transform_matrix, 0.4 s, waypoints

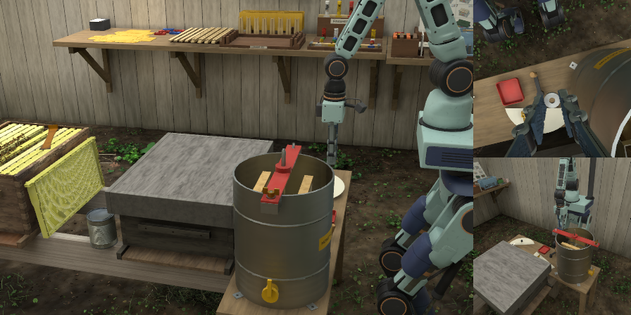R 349 73 339, -1 0 -100, 1 100 0, 22. Base. Camera 232 1605 1000, 24 -88 -40, -97 -25 -2
matrix: -1.000 0.008 -0.011 0.349 0.008 1.000 0.000 0.073 0.011 0.000 -1.000 0.339; gripper: 0.022
base: 0.000 0.000 0.000

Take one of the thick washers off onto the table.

matrix: -1.000 0.007 -0.004 0.348 0.007 1.000 0.003 0.073 0.004 0.003 -1.000 0.186; gripper: 0.000
